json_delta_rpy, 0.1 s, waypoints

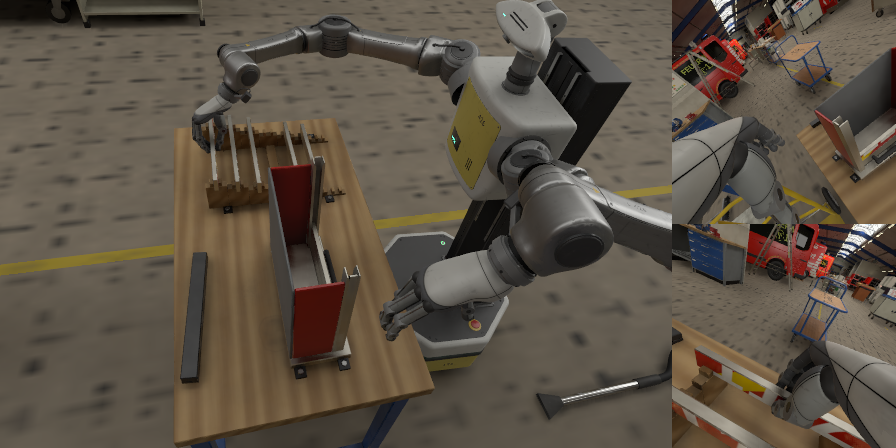R 809 -159 115, -3 26 -97, 99 11 0, 9, tips 16 38 135, 25 64 135, 7 63 136, -12 62 132. L 454 579 403, 0 0 -100, -100 0 0, 104, tips 9 10 133, 25 -112 135, 6 -113 135, -11 -113 131. Base. Camera 691 868 970, -17 -63 -76, -98 16 9

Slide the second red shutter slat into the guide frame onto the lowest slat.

{"right": {"position": {"x": 0.3, "y": 0.0, "z": 0.3}, "rotation": {"roll": 0.1, "pitch": 0.5, "yaw": -0.1}, "grip": 0.00, "thumb": {"thumb_x": 2.0, "thumb_y": 20.0, "thumb_z": -7.0}, "index": {"index_x": -1.0, "index_y": -9.0, "index_z": -3.0}, "middle": {"middle_x": 0.0, "middle_y": -7.0, "middle_z": -3.0}, "ring": {"ring_x": 0.0, "ring_y": -4.0, "ring_z": -2.0}}, "left": {"position": {"x": -0.2, "y": -0.1, "z": -0.1}, "rotation": {"roll": 0.1, "pitch": -0.1, "yaw": 0.0}}}
